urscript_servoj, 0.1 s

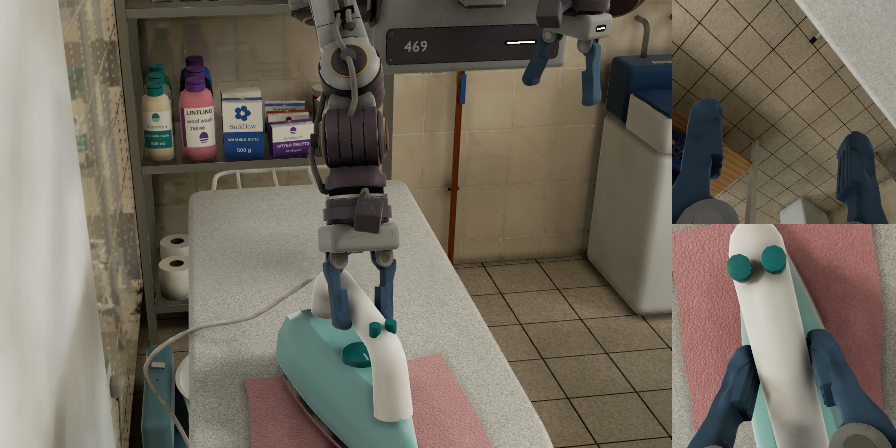R joints 117 9 9 68 11 -22 154, 586 -254 1013, 45 -2 -90, 20 -97 12, 28. L joints 144 3 55 92 48 -54 127, 370 22 1177, -2 -9 -100, -85 -53 6, 72. Torso joints 567. Base. Camera 1375 -395 1483, -90 13 -42, 14 99 0
servoj([2.0341, 0.1487, 0.1589, 1.1827, 0.1890, -0.3804, 2.6859]) # right
rq_move(157) # right
servoj([2.5174, 0.0448, 0.9549, 1.6017, 0.8338, -0.9452, 2.2160]) # left
rq_move(0) # left
set_torso([0.567])
set_base([0.000, 0.000, 0.0000])

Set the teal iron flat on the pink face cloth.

servoj([2.0066, 0.1404, 0.1637, 1.1355, 0.1886, -0.3915, 2.6878]) # right
rq_move(254) # right
servoj([2.5165, 0.0437, 0.9535, 1.5991, 0.8333, -0.9455, 2.2146]) # left
